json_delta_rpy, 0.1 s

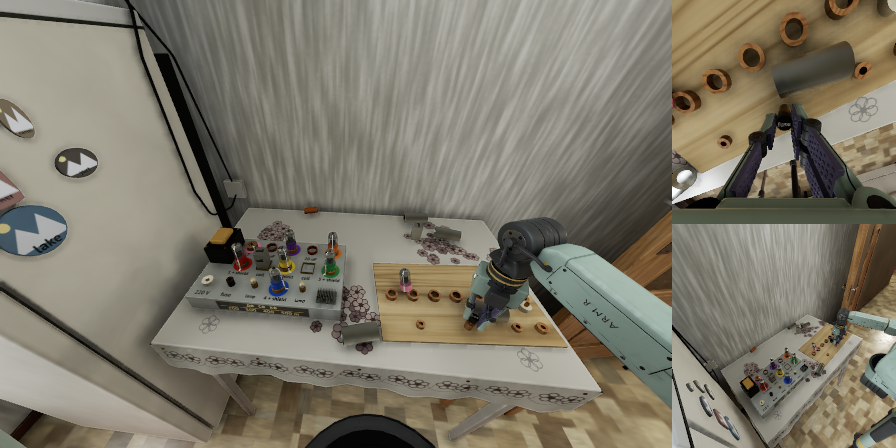R 621 -185 62, 0 0 -100, -20 -98 0, 19. Base. Head 20 38. Camera 237 30 564, 74 27 -62, 34 -94 0

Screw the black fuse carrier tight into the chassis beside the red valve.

{"arm": {"position": {"x": -0.7, "y": 1.8, "z": 12.7}, "rotation": {"roll": 0.0, "pitch": 0.0, "yaw": 0.5}, "grip": 0.10}}
